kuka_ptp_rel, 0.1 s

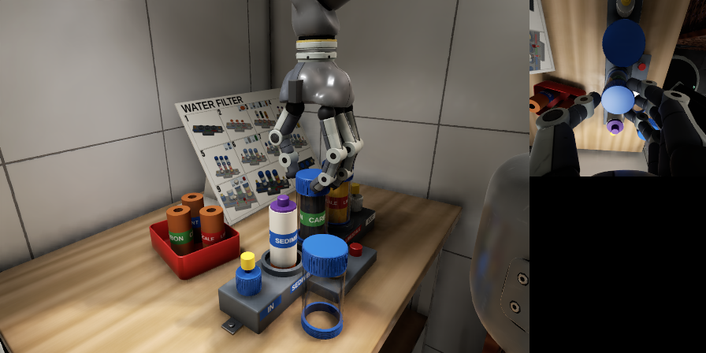R joints -58 43 -60 118 35 58 98, 521 73 897, 0 0 -100, -83 -56 0, 58, tips 0 -41 176, 30 23 178, 0 40 178, -30 24 179. Torso joints 753. Camera 41 310 1081, 90 -28 -34, -31 -95 -3

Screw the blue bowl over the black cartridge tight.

PTP_REL {A1 0.90, A2 -1.77, A3 1.30, A4 -0.26, A5 -2.37, A6 -0.62, A7 -4.99}
GRIP(73.3)
SET_thumb({thumb_x 0.0, thumb_y -2.2, thumb_z 0.0})
SET_index({index_x 0.0, index_y 10.4, index_z -0.4})
SET_middle({middle_x 0.0, middle_y 1.9, middle_z 0.0})
SET_ring({ring_x 0.0, ring_y 9.6, ring_z -0.4})
